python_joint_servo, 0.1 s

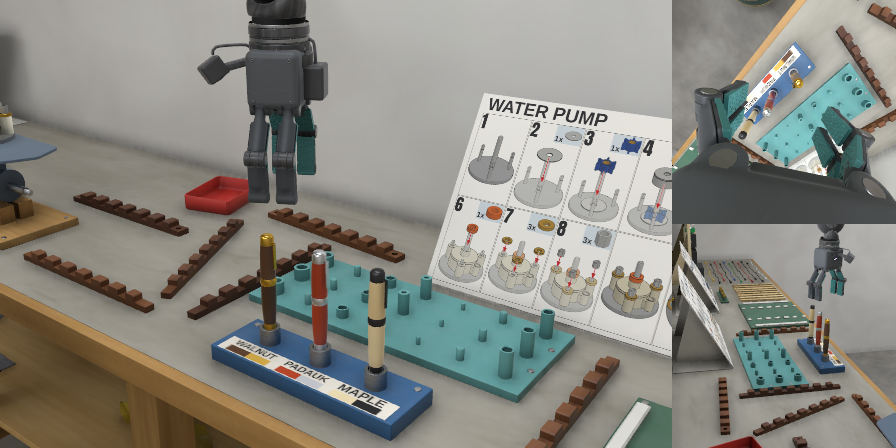R joints 151 -4 -1 111 6 -41 48, 693 -208 241, 0 -1 -100, 79 62 0, 92. Torso joints 647. Base. Camera 185 -852 509, 63 69 -37, 74 -67 0
arm.servo_j([2.640, -0.070, -0.024, 1.932, 0.104, -0.708, 0.839])
arm.gripper.move(0.092)
torso.move(0.647)
base.move(0.000, 0.000, 0.000)

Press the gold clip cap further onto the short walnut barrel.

arm.servo_j([2.660, 0.036, 0.022, 1.924, -0.068, -0.734, 0.551])
arm.gripper.move(0.112)
